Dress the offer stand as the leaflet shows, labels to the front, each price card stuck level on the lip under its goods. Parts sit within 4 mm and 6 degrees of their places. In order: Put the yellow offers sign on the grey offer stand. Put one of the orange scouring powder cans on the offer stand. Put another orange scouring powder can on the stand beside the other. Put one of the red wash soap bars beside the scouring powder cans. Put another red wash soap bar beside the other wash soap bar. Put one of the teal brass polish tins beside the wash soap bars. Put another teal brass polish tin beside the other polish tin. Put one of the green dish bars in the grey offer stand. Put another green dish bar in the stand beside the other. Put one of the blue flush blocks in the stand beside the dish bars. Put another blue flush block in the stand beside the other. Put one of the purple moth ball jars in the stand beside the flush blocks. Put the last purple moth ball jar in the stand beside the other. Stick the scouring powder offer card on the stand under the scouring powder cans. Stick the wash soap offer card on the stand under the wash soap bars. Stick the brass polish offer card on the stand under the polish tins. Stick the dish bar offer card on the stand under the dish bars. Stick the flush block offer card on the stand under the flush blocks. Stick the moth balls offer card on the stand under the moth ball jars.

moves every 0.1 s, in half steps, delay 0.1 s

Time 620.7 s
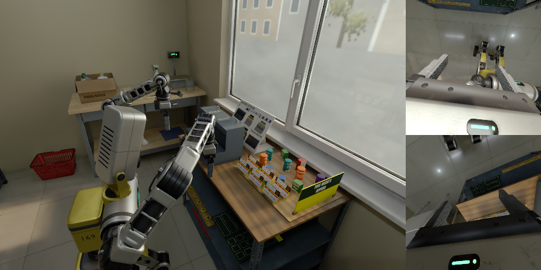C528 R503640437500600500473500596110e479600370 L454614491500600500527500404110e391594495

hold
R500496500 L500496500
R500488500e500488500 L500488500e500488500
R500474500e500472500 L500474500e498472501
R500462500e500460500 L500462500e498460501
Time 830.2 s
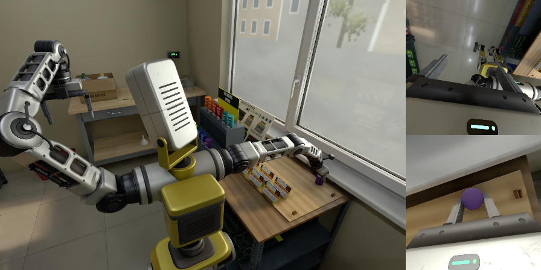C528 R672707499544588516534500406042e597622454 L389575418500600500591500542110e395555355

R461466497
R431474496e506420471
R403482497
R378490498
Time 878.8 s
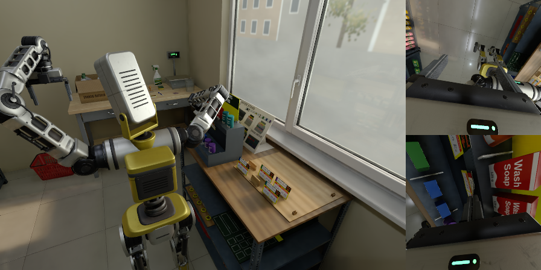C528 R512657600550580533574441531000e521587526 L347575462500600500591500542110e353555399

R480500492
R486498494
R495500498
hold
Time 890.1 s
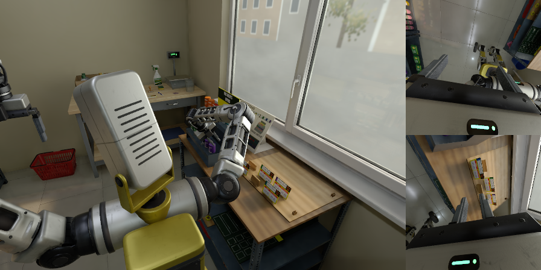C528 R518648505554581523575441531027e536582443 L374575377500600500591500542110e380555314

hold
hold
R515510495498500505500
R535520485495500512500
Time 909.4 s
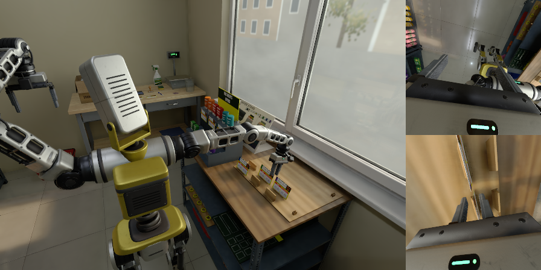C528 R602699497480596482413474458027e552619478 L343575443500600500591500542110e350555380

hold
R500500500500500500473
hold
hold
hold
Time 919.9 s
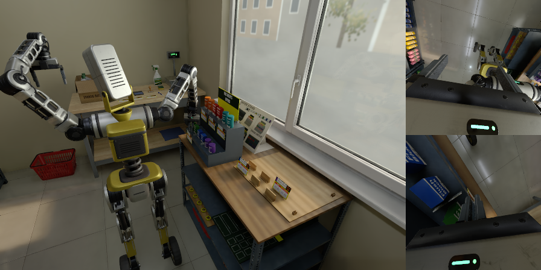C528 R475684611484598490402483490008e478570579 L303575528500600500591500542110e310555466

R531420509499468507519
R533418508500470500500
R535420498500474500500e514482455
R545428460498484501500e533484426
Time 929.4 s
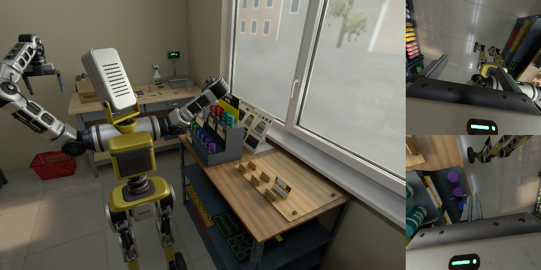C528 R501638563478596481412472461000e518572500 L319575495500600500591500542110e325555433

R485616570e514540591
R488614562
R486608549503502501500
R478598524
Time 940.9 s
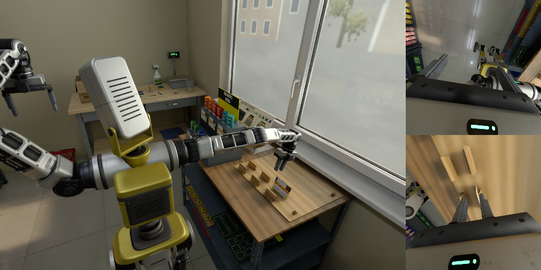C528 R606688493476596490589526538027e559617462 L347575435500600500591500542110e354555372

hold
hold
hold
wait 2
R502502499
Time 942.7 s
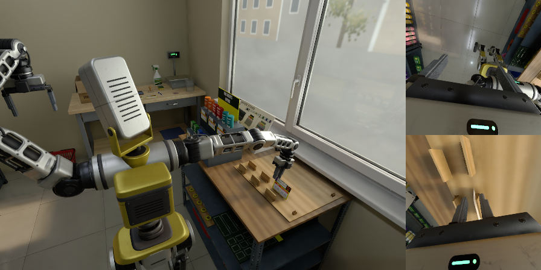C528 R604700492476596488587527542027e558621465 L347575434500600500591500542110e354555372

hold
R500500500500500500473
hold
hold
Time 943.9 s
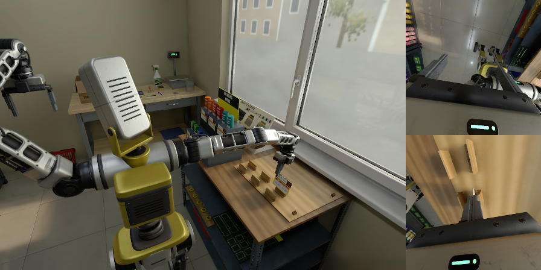C528 R603691492477597488587526542000e560615460 L347575434500600500591500542110e354555372

R440474514502500495500e507454437
R427478516502502495500
R410476517504502494500
R389474519505502493500
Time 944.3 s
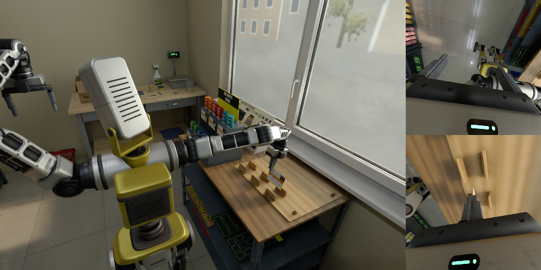C528 R592684495481598490588522541000e561606447 L347575434500600500591500542110e354555372

R373470523505502493500
R368468523505502493500
R370470522505502491500e490470485
R370472522503502492500
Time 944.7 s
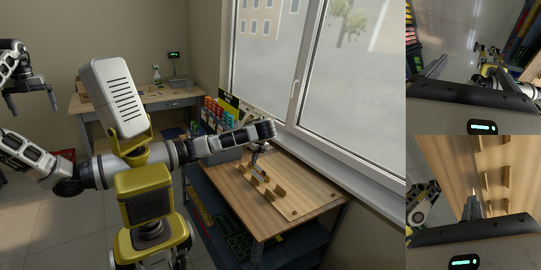C528 R567678499488599494590514541000e559594438 L347575434500600500591500542110e354555372

R371470524504502494500
R372470521504502494500
R375470522505502491500
R381472521505502491500e502512548
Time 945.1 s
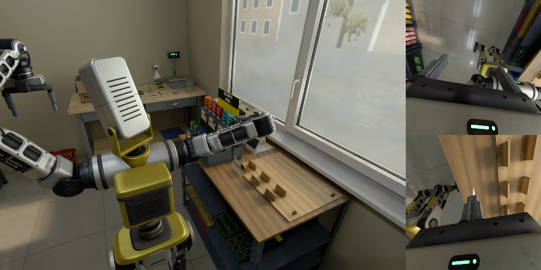C528 R539671504495600497591506540000e557590440 L347575434500600500591500542110e354555372

R405478516504502494500e503522547
R435486512
R465492506
R486496503500500500500
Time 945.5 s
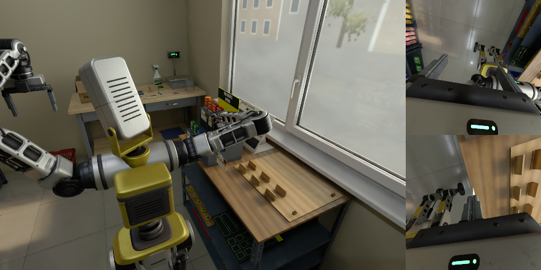C528 R518666508500600500592500539000e557593450 L347575434500600500591500542110e354555372

hold
hold
hold
B504500500
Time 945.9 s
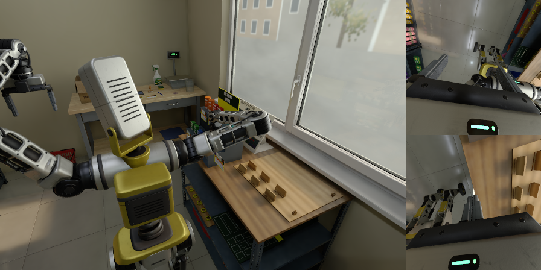C528 R516666508501600500592500539000e557594451 L347575434500600500591500542110e354555372

B514500500
B526500500
B539500500
B549500500
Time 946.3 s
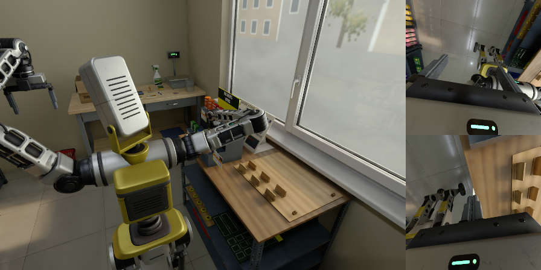C528 R513665515500600500592500539000e555594456 L344575441500600501591500542110e351555377

B557500500
B561500501
B562500501
B561500500
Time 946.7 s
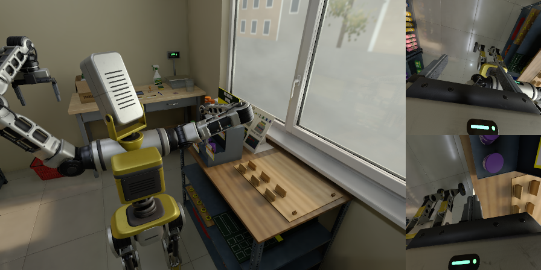C528 R503666538500600500592500540000e545594478 L333575464500600500591500542110e341555398

B557500500
B550500500
B541500500
B530500500
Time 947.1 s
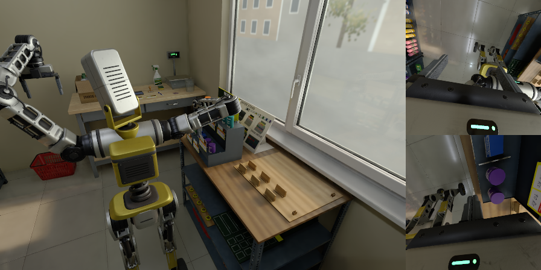C528 R492666560501600500592500539000e534594501 L323575486500600500591500542110e331555421

B517500500
hold
hold
hold
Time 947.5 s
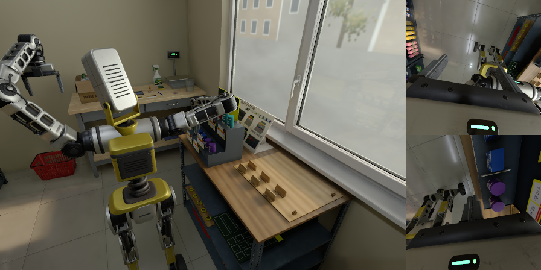C528 R490666565501600500592500539000e531594509 L320575492500600500591500542110e327555429

hold
hold
hold
hold
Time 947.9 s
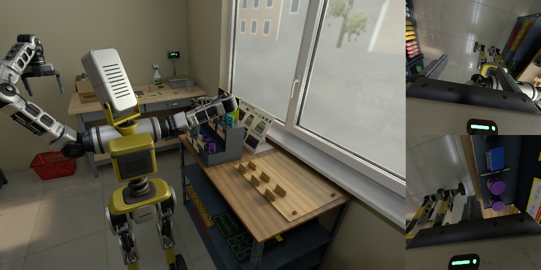C528 R490666565500600500592500539000e531594508 L321575491500600500591500542110e327555429

R501514502
R500532504
R500550504
R500558504500502500500
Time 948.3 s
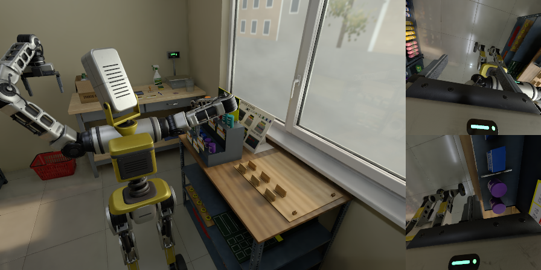C528 R490670566500600500592500540000e531594510 L321575491500600500591500542110e327555429

R502556504502502499500
R504552503
R504552503502500499500
R504552503501500497500
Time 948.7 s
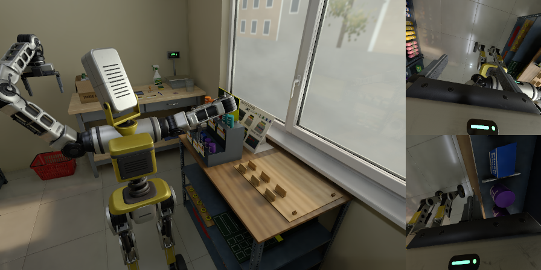C528 R490683566501600500592499539000e531597514 L321575491500600500591500542110e327555429

R503550501501500497500
R503548501
R503542501501500497500
R503534501
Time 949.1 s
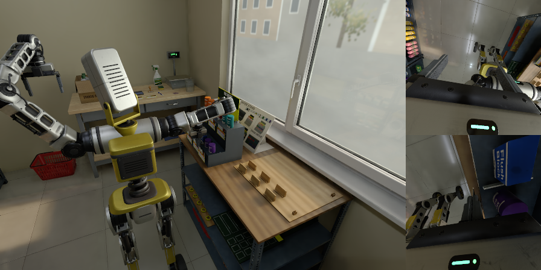C528 R491693567502600501592497539000e531601519 L321575491500600500591500542110e327555429

R503520501
R500506500
hold
hold
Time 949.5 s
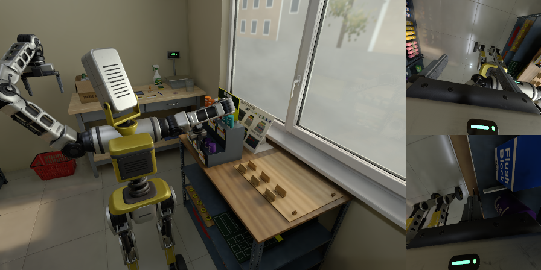C528 R491697567503600501592497539000e530604521 L321575491500600500591500542110e327555429

hold
hold
R500498500
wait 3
R500500500500486500500
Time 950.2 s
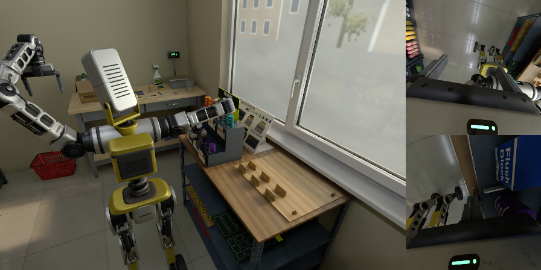C528 R491697567503600501592497539000e530603521 L321575491500600500591500542110e327555429

R499500498500472500500
R498500496501464502500
R499500498501460502500
R502500499498462501500
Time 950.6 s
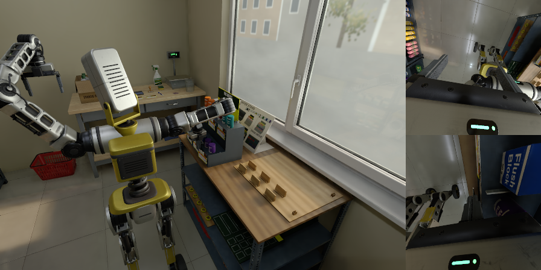C528 R491697566502600502584497554000e530603520 L321575491500600500591500542110e327555429

R502500499498466501500
R504502500499474503500
R507502501499482503500
R507500501498490501500
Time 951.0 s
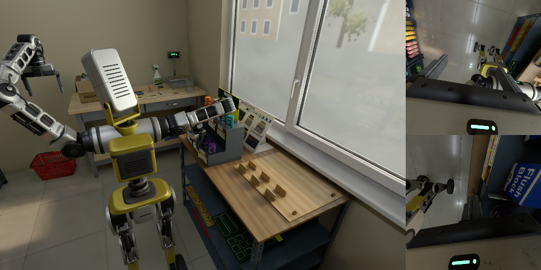C528 R491697566501600502568498574000e530602520 L321575491500600500591500542110e327555429

hold
hold
hold
R505500502
hold
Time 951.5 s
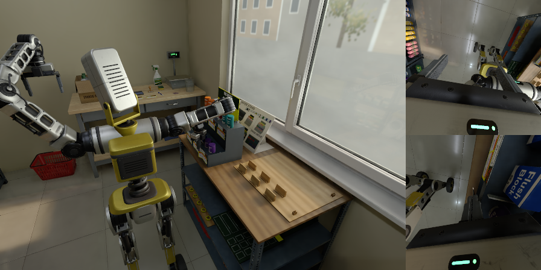C528 R492697566500600501564500577000e530602520 L320575491500600500591500542110e327555429

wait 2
R503500501
R500500500
R499500498
R496500497
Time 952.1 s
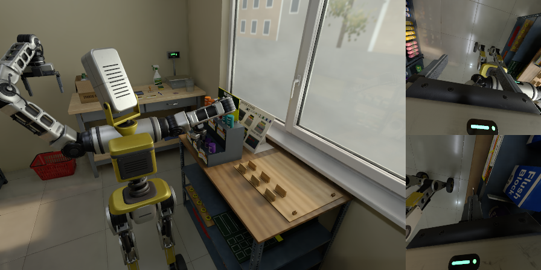C528 R492697566500600501565499576000e530602520 L321575491500600500591500542110e327555429

hold
hold
R496500497500500500510
R497500499500500500509
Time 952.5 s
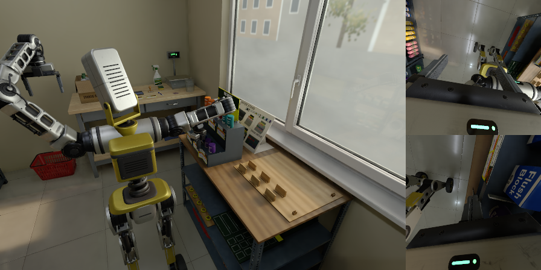C528 R492697566500600501564499577000e530602520 L321575491500600500591500542110e327555429

hold
R498500501
hold
R498492501
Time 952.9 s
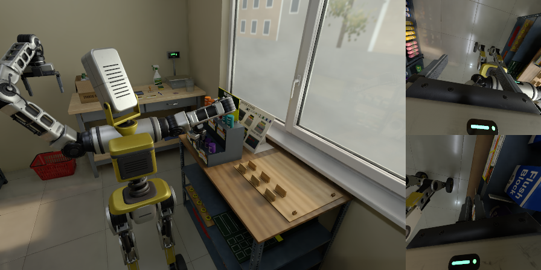C528 R491697566500600501564499577008e530602520 L321575491500600500591500542110e327555429

R498486501
R500484500
R502486499
R502490499
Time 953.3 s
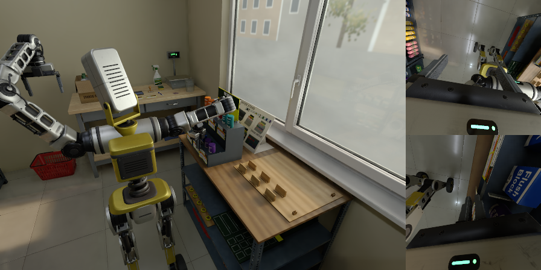C528 R491694566500600501564499577008e530601519 L321575491500600500591500542110e327555429

hold
hold
hold
R500484500497504499500
R498464501497510499500
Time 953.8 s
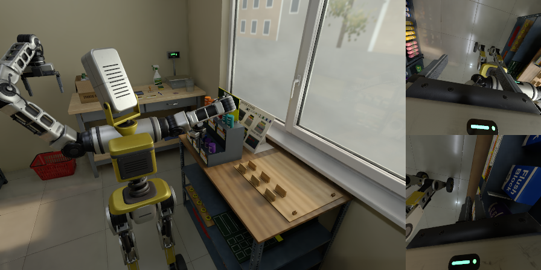C528 R491693566500600501564499577008e530600518 L321575491500600500591500542110e327555429

R499440503500516500500e502486477
R502424504500518500540
R508416507498520501540
R509418505498520501540
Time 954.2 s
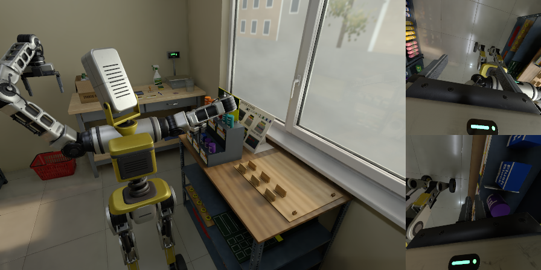C528 R491681567501600501572499570008e531597514 L321575491500600500591500542110e327555429

R481416494500514500540
R452414479500506500540
R434418470499502498540
R433426468499500498540
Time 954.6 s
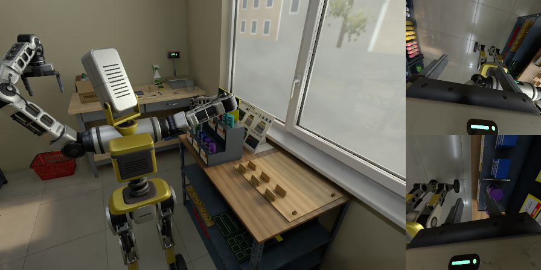C528 R487663565500600500579500562048e530593509 L321575491500600500591500542110e327555429

R448446476498500501540
R466466486498500501526
R483486493
hold
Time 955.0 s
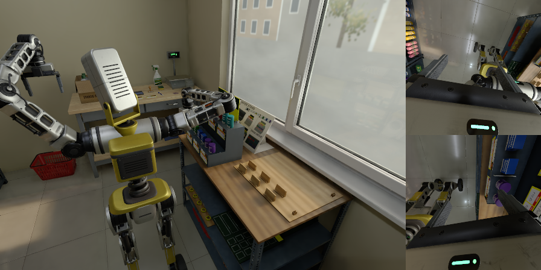C528 R476650560501600500579499561110e530594512 L321575491500600500591500542110e327555429

hold
R500500500
hold
hold
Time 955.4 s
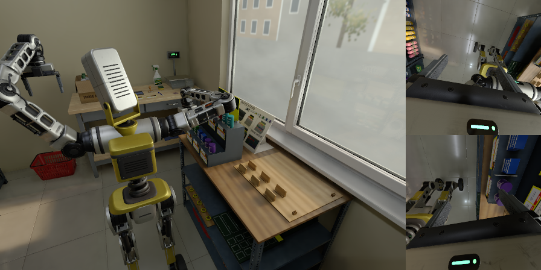C528 R476650559501600500579499561110e530594513 L321575491500600500591500542110e327555429

hold
hold
hold
hold
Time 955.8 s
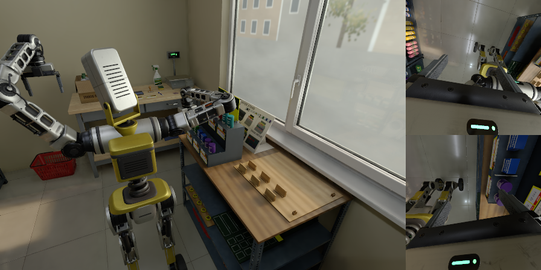C528 R476650559501600500579499561110e530594513 L321575491500600500591500542110e327555429

done
